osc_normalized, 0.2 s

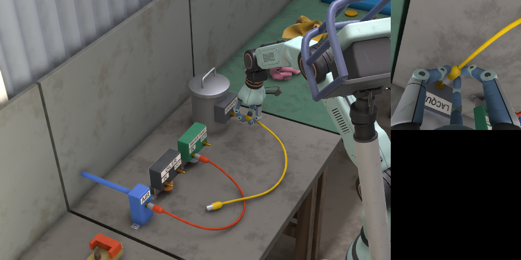R 521 -260 77, 16 -1 -99, -13 99 -3, 17, tips 0 -18 146, 14 10 145, -11 10 145. Base. Camera -289 1318 1347, 44 -67 -60, -86 -51 -5

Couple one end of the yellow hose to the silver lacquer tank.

[0.049, -0.001, -0.003, 0.000, 0.000, 0.000, 0.68, 0.000, 0.000, 0.000, 0.000, 0.000, 0.000, 0.000, 0.000, 0.000, 0.000, 0.000, 0.000]
